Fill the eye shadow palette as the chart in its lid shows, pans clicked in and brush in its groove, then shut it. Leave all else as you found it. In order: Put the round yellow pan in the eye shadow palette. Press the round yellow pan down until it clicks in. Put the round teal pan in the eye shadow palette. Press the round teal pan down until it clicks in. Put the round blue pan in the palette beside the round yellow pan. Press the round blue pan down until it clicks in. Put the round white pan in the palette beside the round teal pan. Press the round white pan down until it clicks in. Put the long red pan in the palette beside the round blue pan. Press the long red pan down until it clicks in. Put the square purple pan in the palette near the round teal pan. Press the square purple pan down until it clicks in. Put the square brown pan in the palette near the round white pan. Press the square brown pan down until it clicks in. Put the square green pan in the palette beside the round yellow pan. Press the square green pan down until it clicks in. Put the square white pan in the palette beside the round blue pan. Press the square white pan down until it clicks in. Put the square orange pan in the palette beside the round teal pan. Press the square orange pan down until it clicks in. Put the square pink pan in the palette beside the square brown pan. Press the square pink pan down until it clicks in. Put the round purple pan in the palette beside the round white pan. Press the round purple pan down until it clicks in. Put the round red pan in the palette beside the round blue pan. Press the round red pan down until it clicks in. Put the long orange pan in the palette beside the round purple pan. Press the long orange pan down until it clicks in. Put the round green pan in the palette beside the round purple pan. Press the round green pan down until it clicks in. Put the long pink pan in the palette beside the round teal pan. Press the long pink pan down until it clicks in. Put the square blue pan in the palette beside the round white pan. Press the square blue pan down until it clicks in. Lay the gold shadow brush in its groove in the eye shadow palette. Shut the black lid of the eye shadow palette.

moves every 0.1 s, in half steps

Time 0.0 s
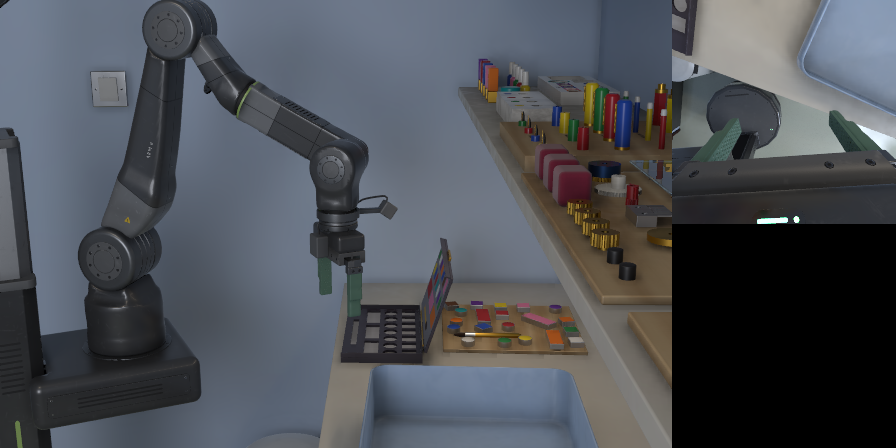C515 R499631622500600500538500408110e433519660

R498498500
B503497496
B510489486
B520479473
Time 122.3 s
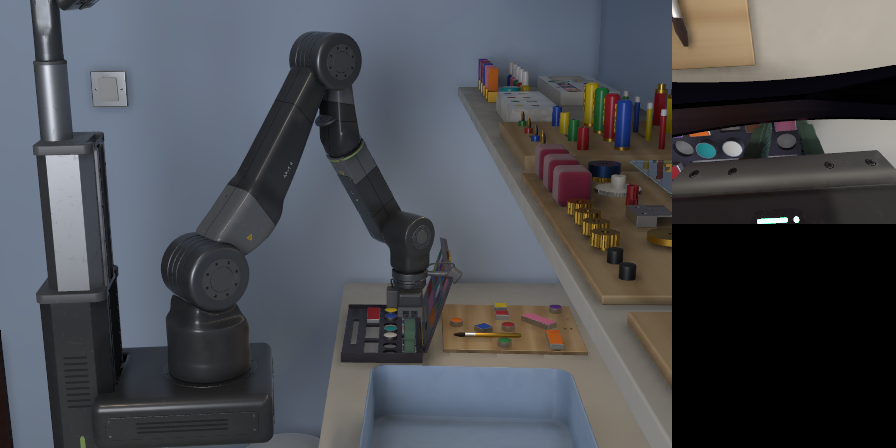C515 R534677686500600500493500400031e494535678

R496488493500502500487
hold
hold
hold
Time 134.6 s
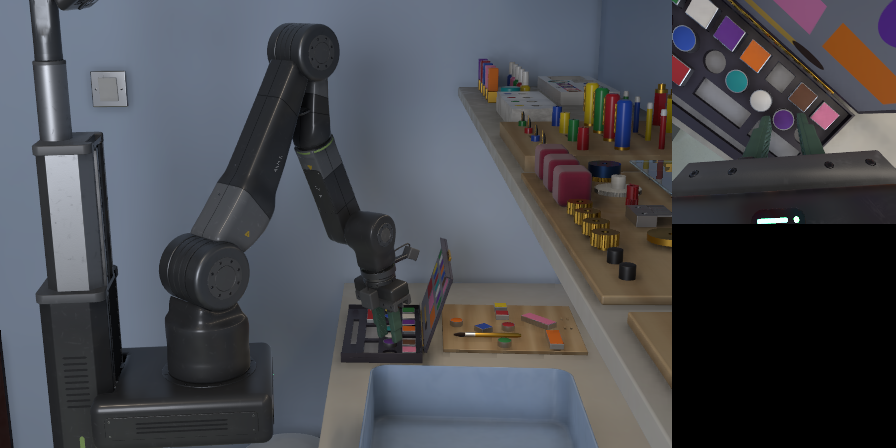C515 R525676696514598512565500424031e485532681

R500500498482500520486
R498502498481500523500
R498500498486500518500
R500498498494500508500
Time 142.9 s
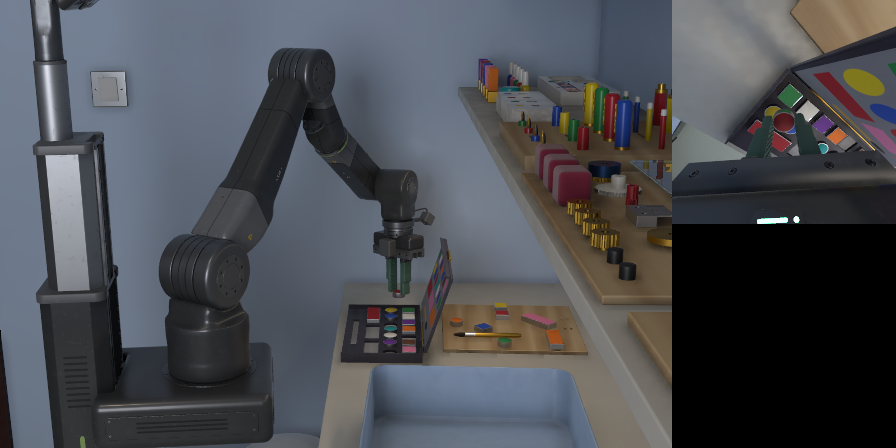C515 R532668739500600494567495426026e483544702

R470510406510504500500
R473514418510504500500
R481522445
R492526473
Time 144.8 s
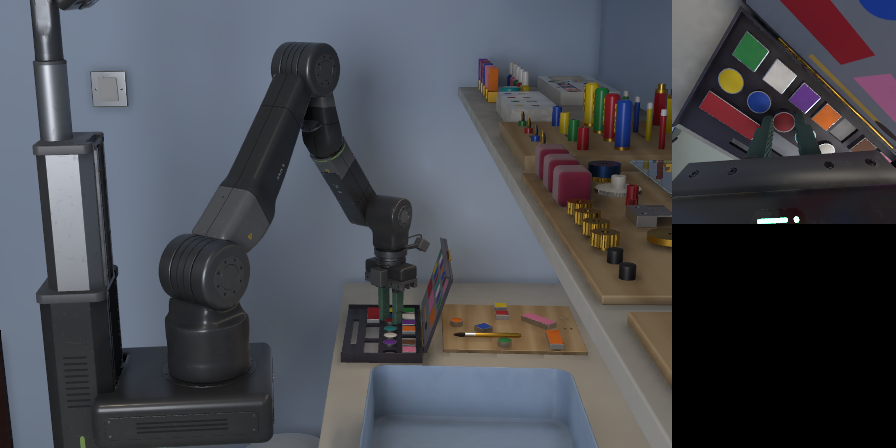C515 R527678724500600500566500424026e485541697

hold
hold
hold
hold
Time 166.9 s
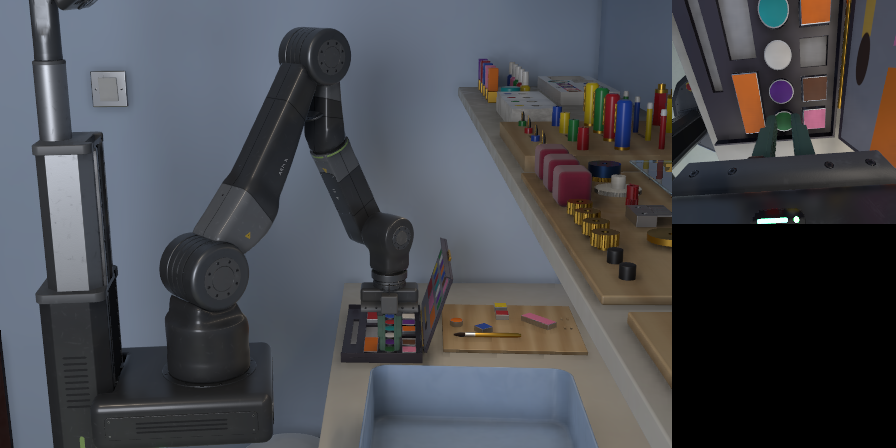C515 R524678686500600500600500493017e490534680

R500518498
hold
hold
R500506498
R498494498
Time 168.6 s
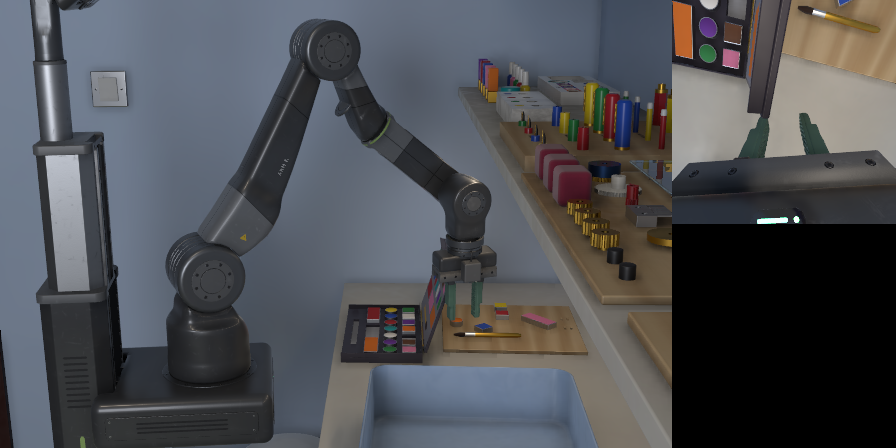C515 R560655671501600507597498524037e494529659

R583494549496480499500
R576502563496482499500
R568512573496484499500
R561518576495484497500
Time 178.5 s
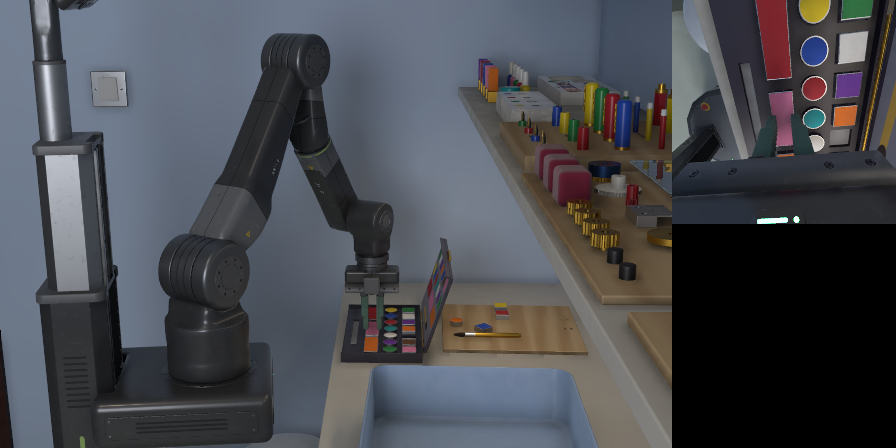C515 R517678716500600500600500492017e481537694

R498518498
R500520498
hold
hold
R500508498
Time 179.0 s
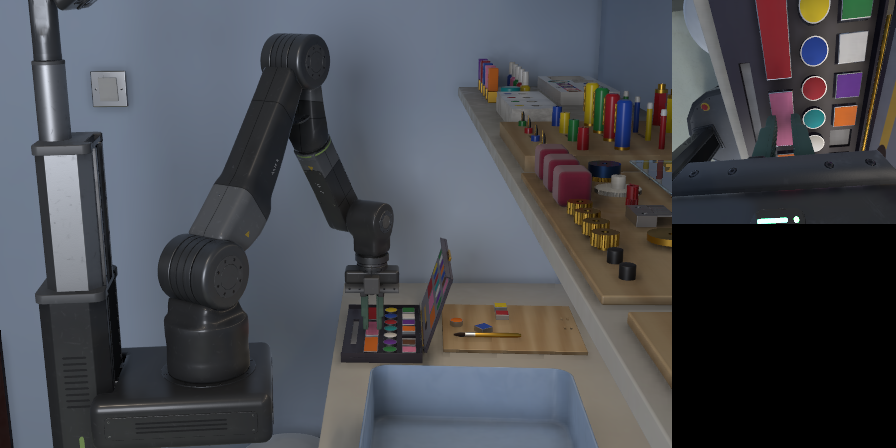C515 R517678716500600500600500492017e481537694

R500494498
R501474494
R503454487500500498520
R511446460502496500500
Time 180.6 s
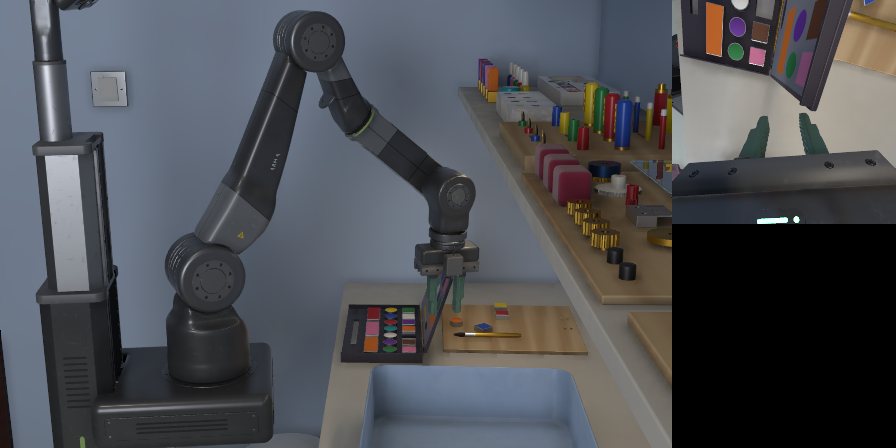C515 R551653668497600505597501524037e490526658

R594508536500482500500
R579510558498484500500
R563514578498484498500
R547518590497486497500
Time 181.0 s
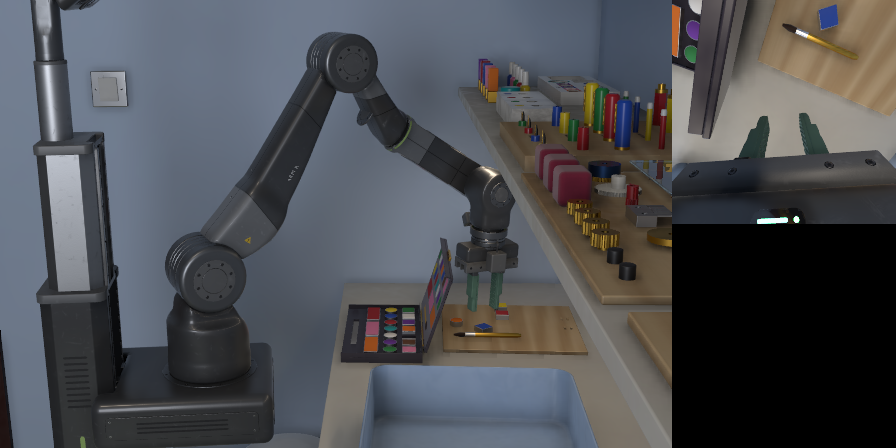C515 R570655681496600504593502537037e502536666

R536522594497486497500
R528528596497486497500
R520532596499488496500
R511536592499490496500
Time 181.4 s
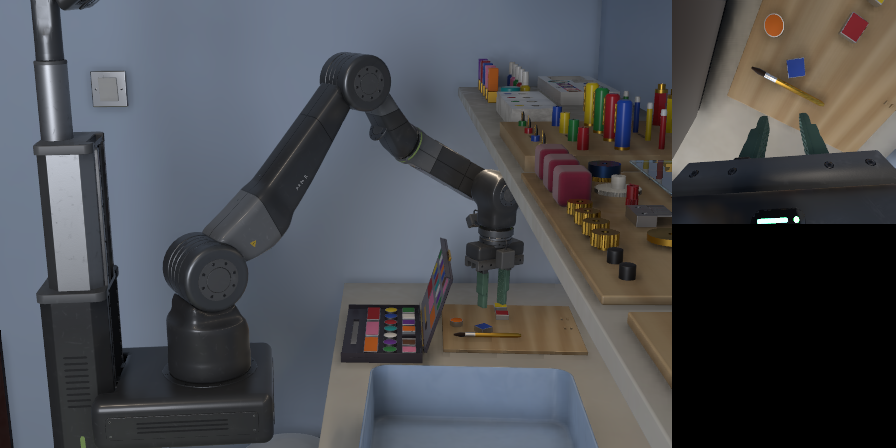C515 R577662702498600501589502547037e508546679

R504540581499490494500
R499542551
R498538519502498498500
R498520502
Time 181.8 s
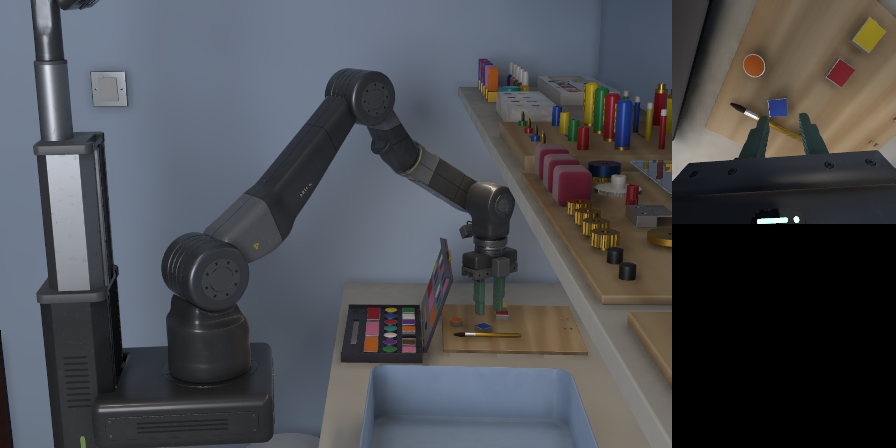C515 R577671714500600500586500551037e510553687

R498504498
R498498498
hold
R498500498
R491512498
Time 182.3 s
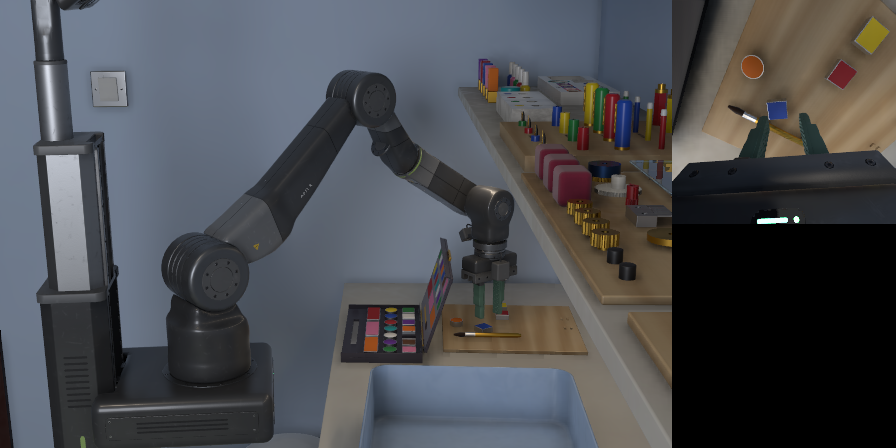C515 R577672714500600500586500551037e510554688

R487524499
R487526499
R489522498
R494514499
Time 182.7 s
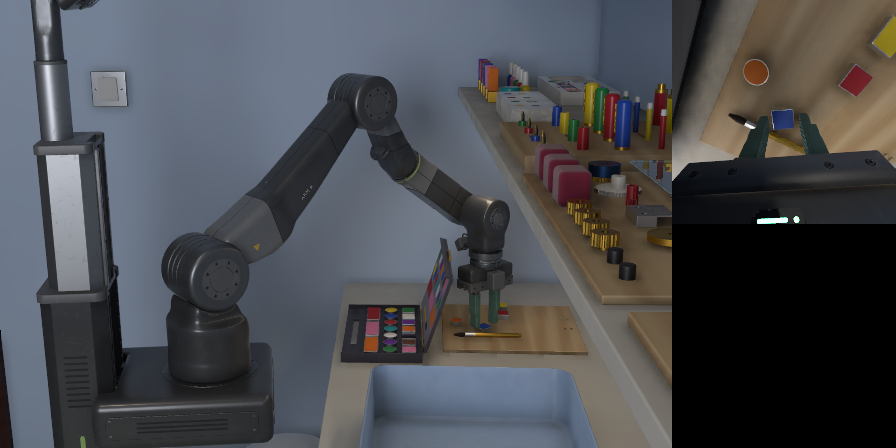C515 R575677714500600500586500551037e511556689

R498506498
hold
R500498498500500500463
hold
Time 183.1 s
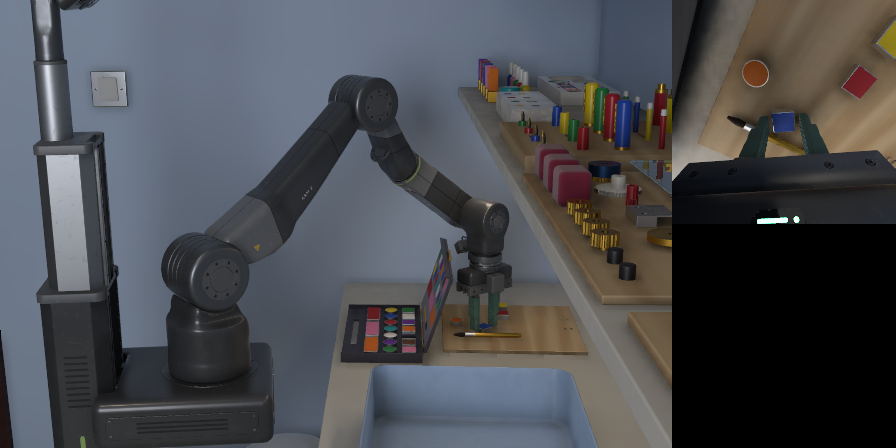C515 R575678714500600500586500551037e512556689

hold
R498498498
hold
hold
R507478496500502500500
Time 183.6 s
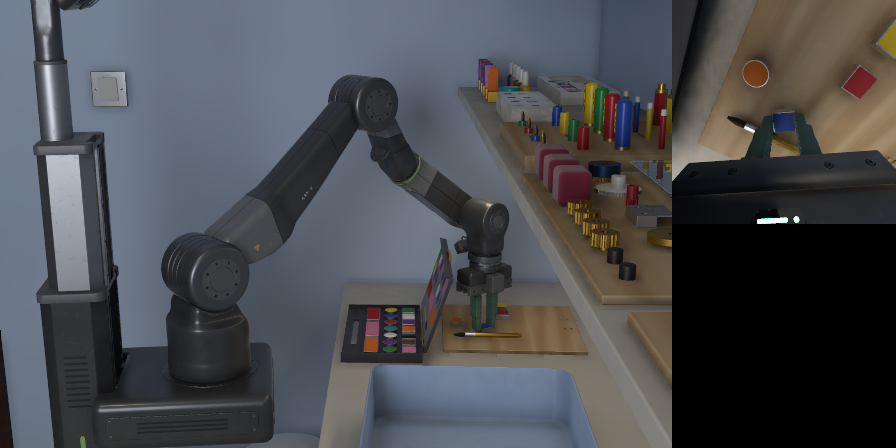C515 R575678714500600500586500551027e511556689

R514458489500504502500
R512454464503514503500
R507464439505524505500
R497478416507534505500
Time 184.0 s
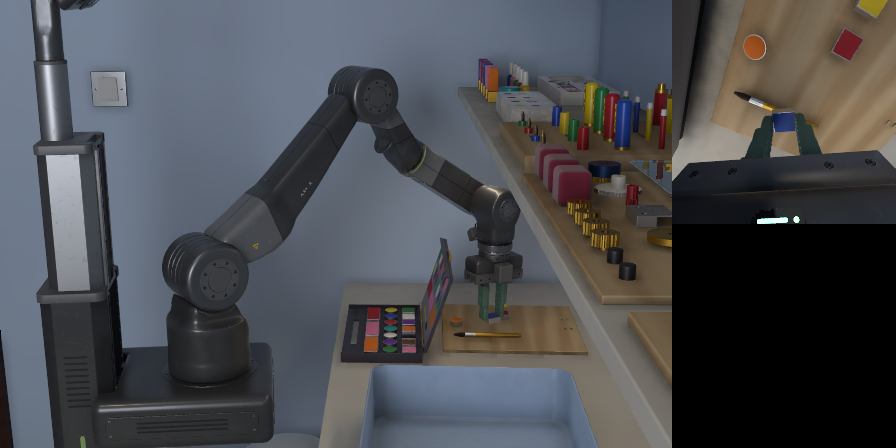C515 R578669705498600503592501538027e511551683

R488488404508540506500
R483492399508542508500
R483496399508544508500
R481496400506546509500
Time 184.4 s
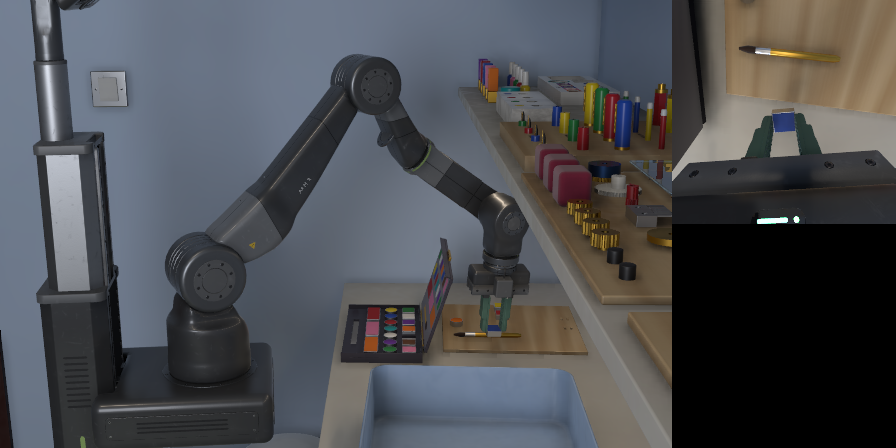C515 R574668683494599511600505506027e512545669

R474494403506548509500
R456488416506552507500
R439482432503554505500
R422476456501556504500
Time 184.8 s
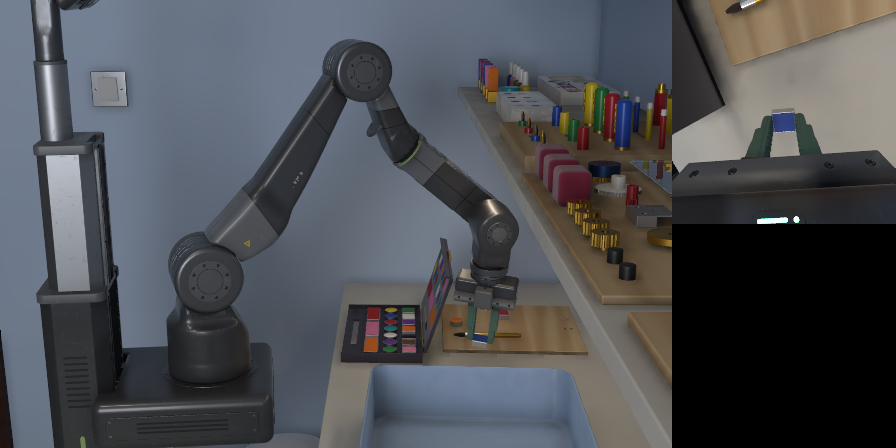C515 R564666666495598517593511466027e508538657

R410474482497558503500
R406474503495558503500
R408476519495558503500
R418484537493560504500
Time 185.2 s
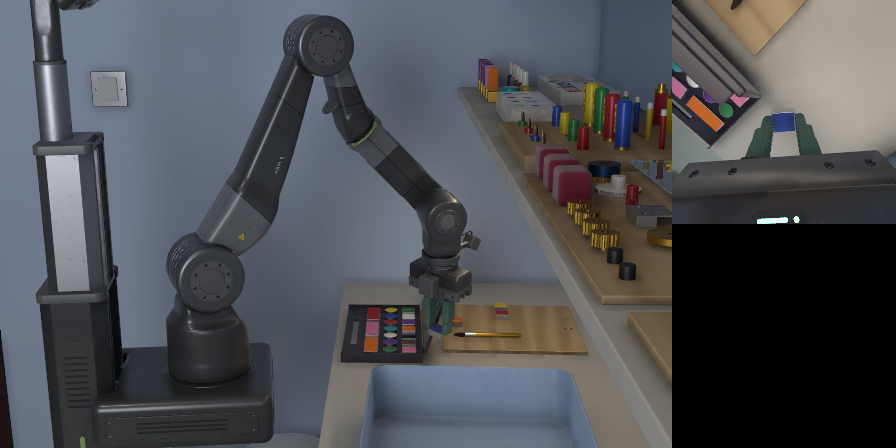C515 R543660668501599514569510428027e492527656

R432492554493560504500
R453502572493558506500
R471510587491558506500
R486520593491558506500
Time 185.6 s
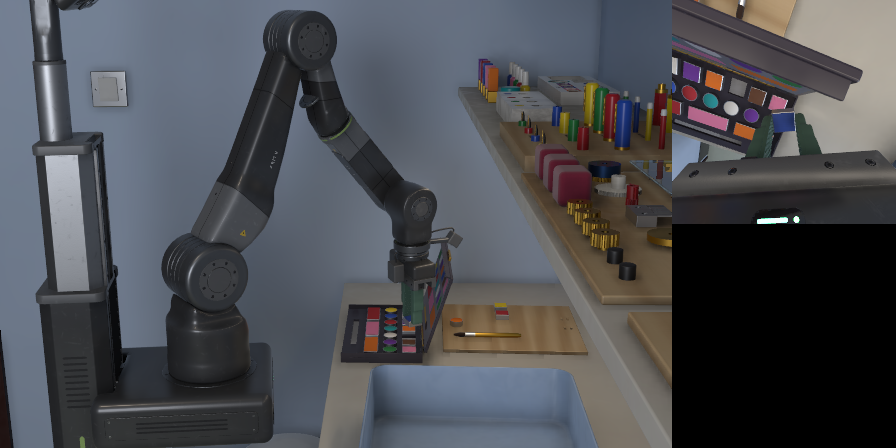C515 R534662685502600506531506405027e484525666

R497526593493556504500
R502534588493550504500
R501538578493544504500
R501540549496528501500
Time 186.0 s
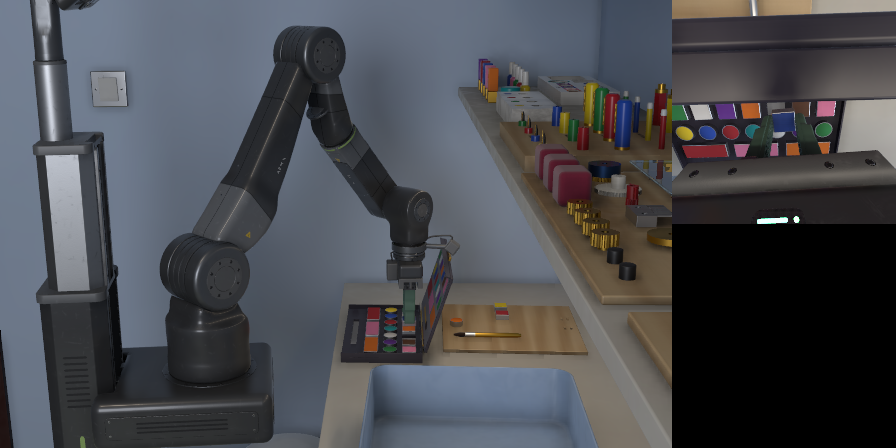C515 R535670703500600499496499400027e487533681

R501538520500514500500
R499522504
R500506500
hold
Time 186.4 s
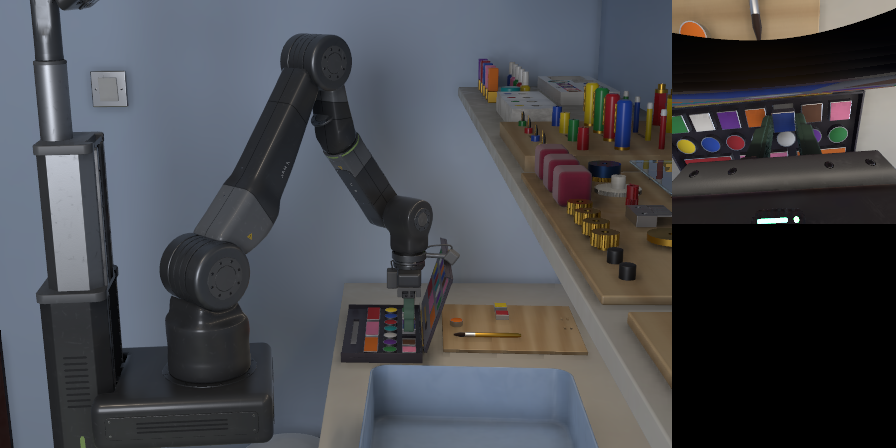C515 R535674705500600500492500400027e490537685

hold
R498506498
R498514498
R500514498
R500510498
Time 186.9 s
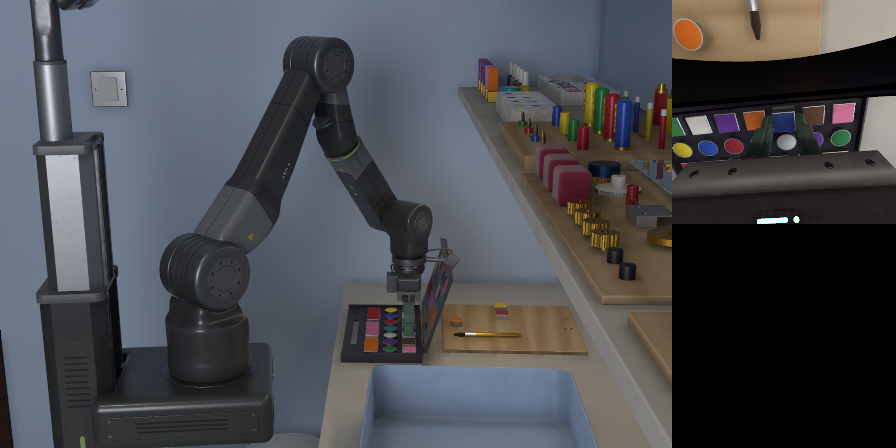C515 R535677705500600500492500400027e492538686

R500506498
R498504498
hold
hold
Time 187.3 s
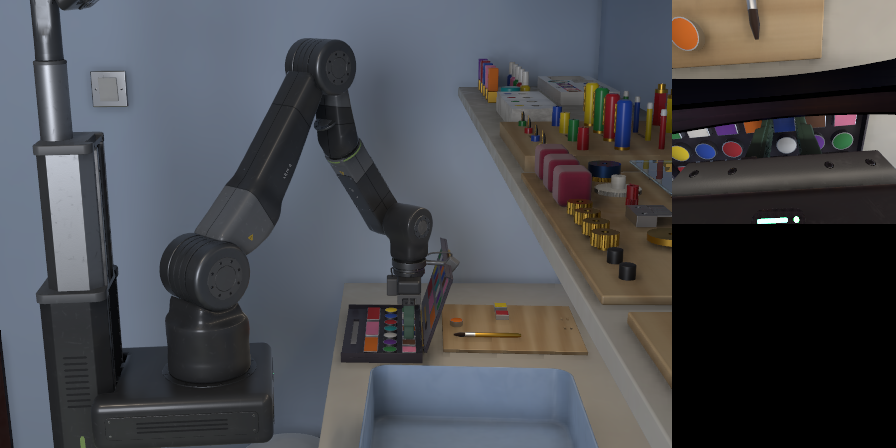C515 R535678705500600500492500400027e492539687

hold
R500498498500500500510
R500498498500500500504
hold
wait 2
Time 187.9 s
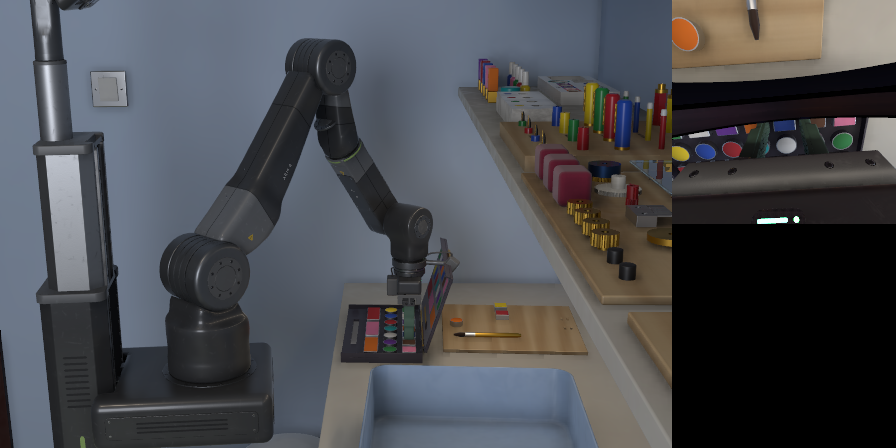C515 R535678705500600500492500400037e492539687

hold
hold
hold
R498494498
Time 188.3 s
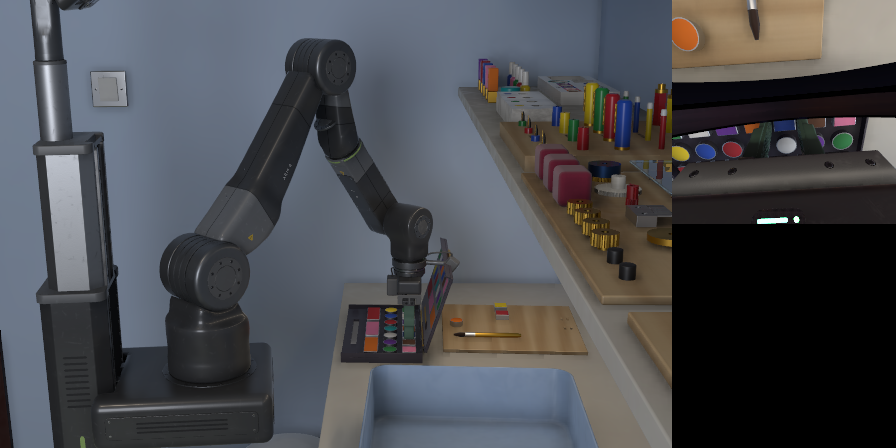C515 R535678705500600500492500400031e492539687

R498490498
R498490498500500500486
hold
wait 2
R499500496
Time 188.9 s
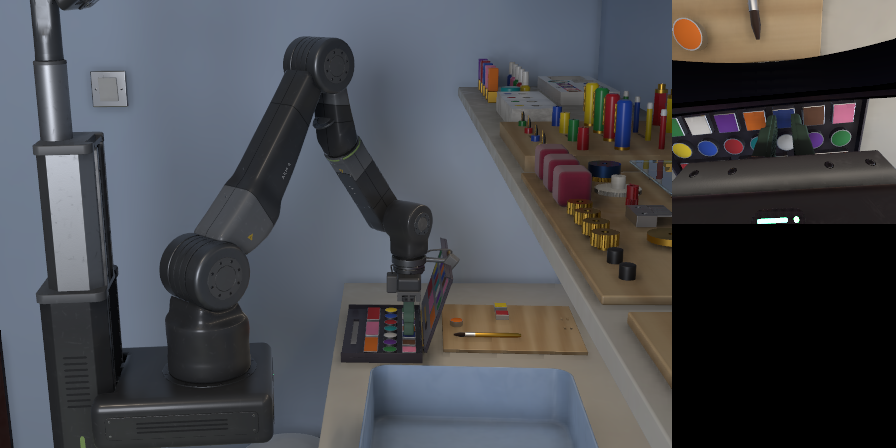C515 R535676705500600500492499400017e491538686

R499506496
R498512498
R498514500
R498516498
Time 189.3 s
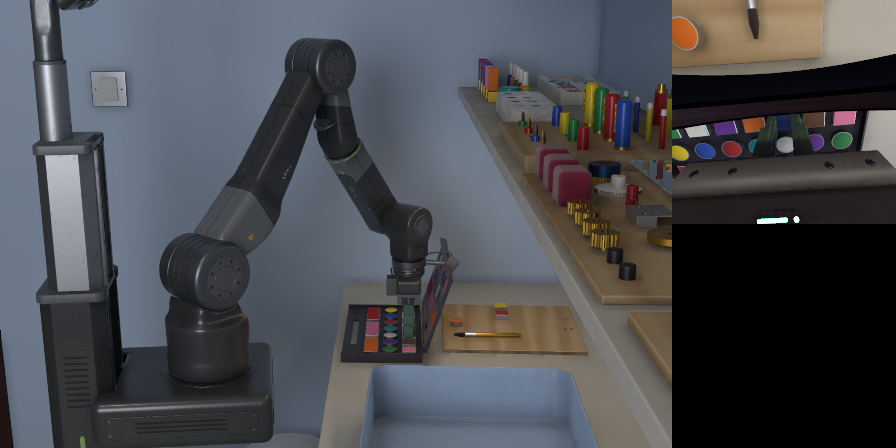C515 R535678705500600500492500400017e492539687

R500520498
R500522498500500500500
hold
hold
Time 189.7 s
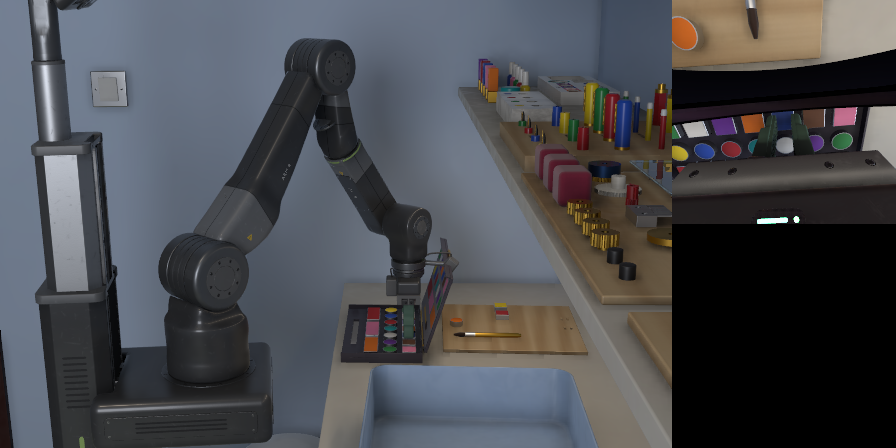C515 R535678704500600500492500400017e493539687

R498508498
R498494498
R499472494
R498450484502500500500
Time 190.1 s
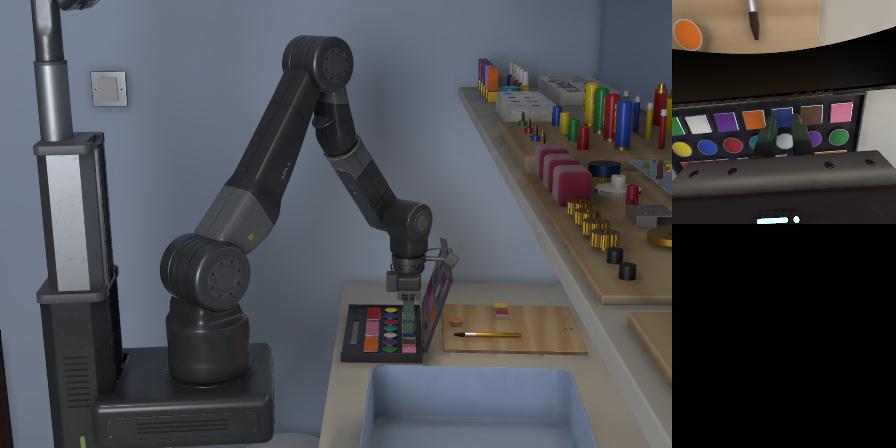C515 R535674704500600500492500400017e491537686

R496440456
R496438427504500501500
R500440410505502503500
R505448405505502503500
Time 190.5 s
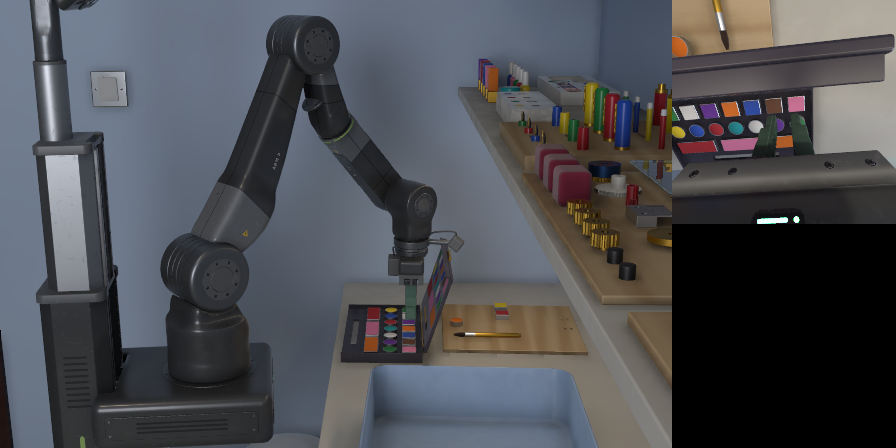C515 R535661688499600503491503400017e485528672

R515456404505500505500
R528460407505500505500
R549470419503502505500
R566482438504502507500
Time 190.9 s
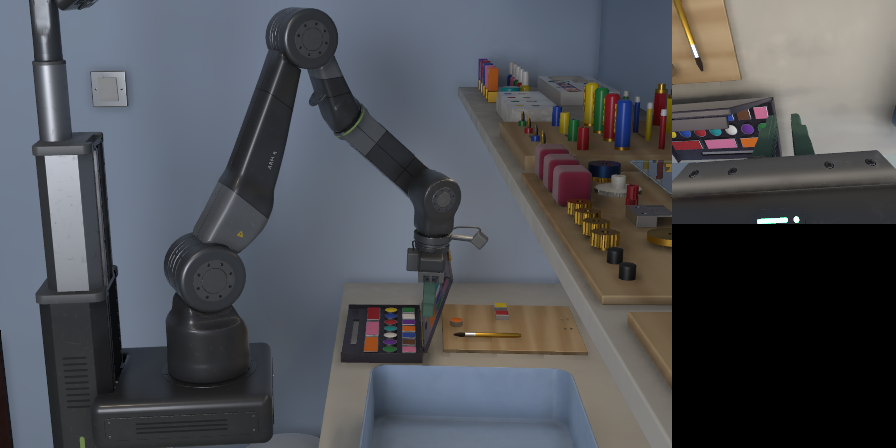C515 R543653669495600508490507401017e485524658

R581500469502500508500
R588514500499500506500
R583522539497500507500
R570524566497500505500
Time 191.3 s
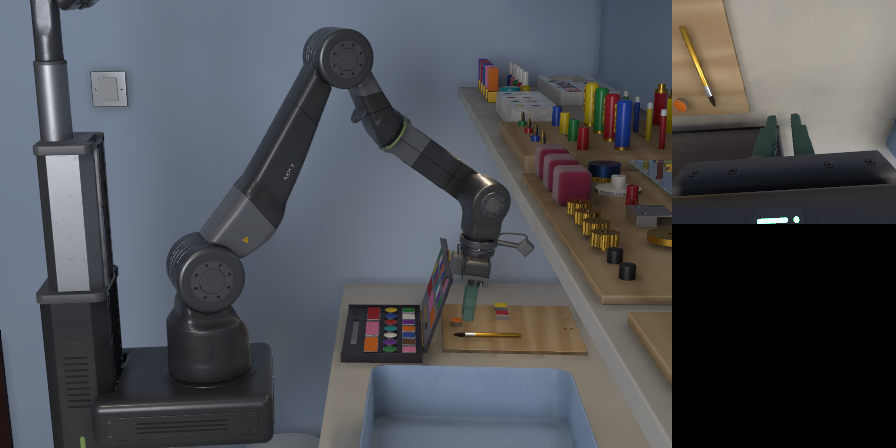C515 R562657672489599507490506401017e500533660

R560526583497500503500
R553526588497500503500
R549526589495498503500
R549526587495498503500
